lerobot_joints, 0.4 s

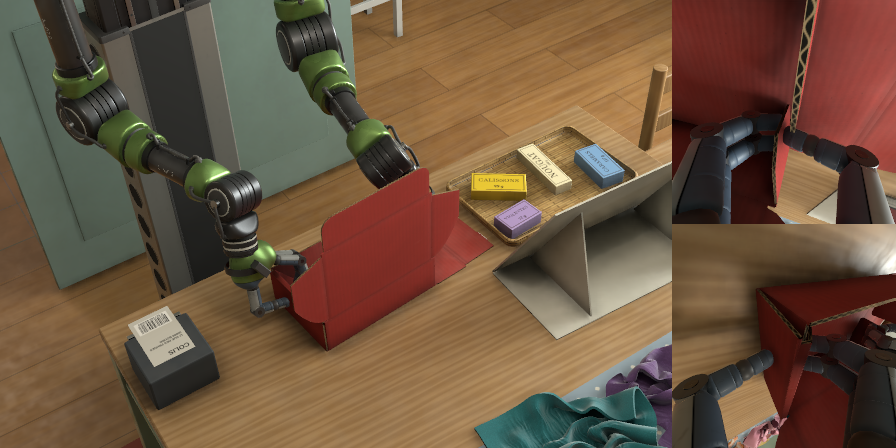R joints -18 -4 92 -17 -74 -69, 487 -66 42, 29 49 -82, -19 87 45, 26, tips 0 -19 129, 12 26 133, -12 22 134. L joints -11 9 77 -30 -86 -71, 533 164 26, 17 -19 -97, -4 98 -20, 0, tips 0 6 126, 12 -8 130, -12 -7 129. Torso joints 753. Base. Camera 1532 -591 1293, -63 38 -68, 57 82 -7
{"right_j1.pos": -17.6, "right_j2.pos": -3.6, "right_j3.pos": 92.2, "right_j4.pos": -16.9, "right_j5.pos": -73.5, "right_j6.pos": -69.2, "right_grip.pos": 20, "right_thumb_x.pos": 0.0, "right_thumb_y.pos": -18.8, "right_thumb_z.pos": 129.0, "right_index_x.pos": 11.5, "right_index_y.pos": 25.8, "right_index_z.pos": 133.3, "right_middle_x.pos": -11.5, "right_middle_y.pos": 21.9, "right_middle_z.pos": 133.5, "left_j1.pos": -11.0, "left_j2.pos": 9.0, "left_j3.pos": 77.0, "left_j4.pos": -29.5, "left_j5.pos": -86.2, "left_j6.pos": -70.5, "left_grip.pos": 0, "left_thumb_x.pos": 0.0, "left_thumb_y.pos": 5.6, "left_thumb_z.pos": 125.7, "left_index_x.pos": 11.5, "left_index_y.pos": -8.3, "left_index_z.pos": 129.6, "left_middle_x.pos": -11.5, "left_middle_y.pos": -6.9, "left_middle_z.pos": 128.6, "t1.pos": 753.0, "forward.pos": 0.0, "left.pos": 0.0, "turn_left.pos": 0.0}

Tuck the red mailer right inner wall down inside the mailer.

{"right_j1.pos": -17.5, "right_j2.pos": -3.6, "right_j3.pos": 92.2, "right_j4.pos": -16.9, "right_j5.pos": -73.5, "right_j6.pos": -69.3, "right_grip.pos": 0, "right_thumb_x.pos": 0.0, "right_thumb_y.pos": -6.4, "right_thumb_z.pos": 122.0, "right_index_x.pos": 11.5, "right_index_y.pos": 7.9, "right_index_z.pos": 125.5, "right_middle_x.pos": -11.5, "right_middle_y.pos": 11.0, "right_middle_z.pos": 126.6, "left_j1.pos": -11.0, "left_j2.pos": 9.1, "left_j3.pos": 75.7, "left_j4.pos": -29.4, "left_j5.pos": -85.4, "left_j6.pos": -70.4, "left_grip.pos": 0, "left_thumb_x.pos": 0.0, "left_thumb_y.pos": -10.0, "left_thumb_z.pos": 115.2, "left_index_x.pos": 11.5, "left_index_y.pos": 9.2, "left_index_z.pos": 117.3, "left_middle_x.pos": -11.5, "left_middle_y.pos": 6.6, "left_middle_z.pos": 121.6, "t1.pos": 752.5, "forward.pos": 0.0, "left.pos": 0.1, "turn_left.pos": 0.0}
